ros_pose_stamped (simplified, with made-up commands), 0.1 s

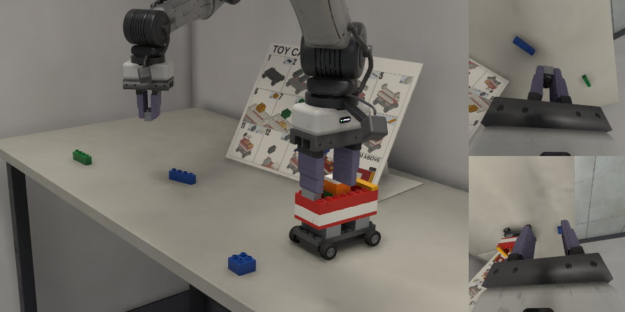R 332 -254 189, 0 0 -100, -69 -72 0, 48. L -80 186 157, 0 0 -100, -100 -9 0, 15. Base. Camera 404 -1137 488, -21 93 -29, 97 22 0
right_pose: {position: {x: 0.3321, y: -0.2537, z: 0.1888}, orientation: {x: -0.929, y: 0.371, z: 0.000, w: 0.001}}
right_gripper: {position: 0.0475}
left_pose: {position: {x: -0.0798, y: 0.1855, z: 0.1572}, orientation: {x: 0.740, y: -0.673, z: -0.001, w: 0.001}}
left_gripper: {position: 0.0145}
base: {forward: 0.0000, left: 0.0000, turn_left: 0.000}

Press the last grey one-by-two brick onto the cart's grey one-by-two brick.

right_pose: {position: {x: 0.3323, y: -0.2538, z: 0.1889}, orientation: {x: -0.929, y: 0.371, z: 0.000, w: 0.001}}
left_pose: {position: {x: -0.0269, y: 0.1474, z: 0.1652}, orientation: {x: 0.779, y: -0.626, z: -0.001, w: 0.001}}
left_gripper: {position: 0.0000}
base: {forward: -0.0001, left: 0.0001, turn_left: 0.000}
